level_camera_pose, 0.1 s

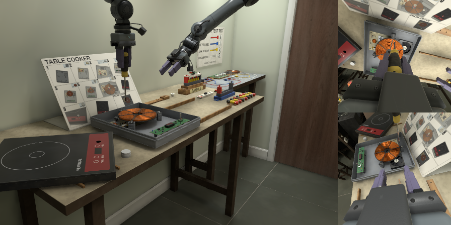R -8 204 1259, -56 55 -62, -74 0 67, 46. L -180 153 1119, 1 100 0, 55 -1 83, 31. Base. Camera 1195, 0 30 95, 100 -2 0
R498551565444555438426500567046 L455538530501600500555499583031 B500500500

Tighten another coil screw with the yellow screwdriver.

R498551565444554438426500567046 L452540530501600500519499598000
